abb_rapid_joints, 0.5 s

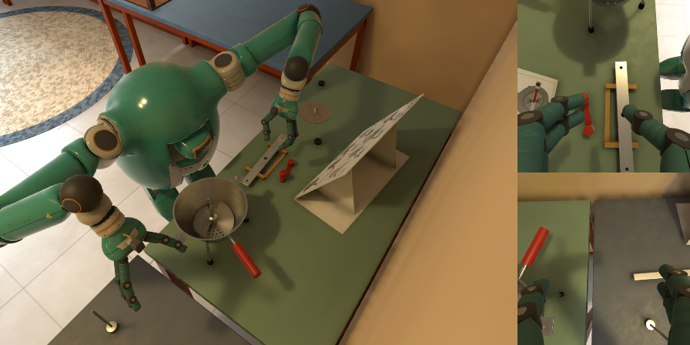R joints 74 94 -17 113 95 -90 121, 496 -334 249, 51 11 -85, 21 -98 0, 126, tips 0 -75 146, 12 74 147, -12 74 147. L joints 111 104 -71 138 -57 66 -113, 339 191 151, 7 -42 -91, -99 -15 0, 45, tips 0 31 145, 12 -31 147, -12 -31 147. Torso joints 427. Base. Camera 876 -375 967, -46 42 -78, 69 72 -2
T_ROB_R: MoveAbsJ [74.0,93.9,-16.7,113.4,94.6,-90.4,121.3], vmax, fine, tool0;
T_ROB_R: g_MoveTo 126.1;
T_ROB_R: Set_thumb [0.0,-75.0,145.6];
T_ROB_R: Set_index [11.5,73.7,146.7];
T_ROB_R: Set_middle [-11.5,73.7,146.7];
T_ROB_L: MoveAbsJ [110.9,103.8,-70.7,137.7,-56.7,66.3,-113.4], vmax, fine, tool0;
T_ROB_L: g_MoveTo 44.9;
T_ROB_L: Set_thumb [0.0,31.4,145.4];
T_ROB_L: Set_index [11.5,-30.5,146.6];
T_ROB_L: Set_middle [-11.5,-30.7,146.6];
Set_torso [427.0];
Set_base [0.0,0.0,0.0];

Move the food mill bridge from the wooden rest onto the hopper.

T_ROB_R: MoveAbsJ [74.7,93.9,-16.6,113.2,94.7,-90.9,121.4], vmax, fine, tool0;
T_ROB_R: Set_thumb [0.0,-74.9,145.6];
T_ROB_R: Set_index [11.5,73.6,146.8];
T_ROB_R: Set_middle [-11.5,73.6,146.8];
T_ROB_L: MoveAbsJ [102.6,120.4,-80.1,134.9,-53.6,63.8,-142.3], vmax, fine, tool0;
T_ROB_L: g_MoveTo 44.8;
T_ROB_L: Set_thumb [0.0,31.3,145.4];
T_ROB_L: Set_index [11.5,-30.6,146.6];
T_ROB_L: Set_middle [-11.5,-30.4,146.5];
Set_torso [424.8];
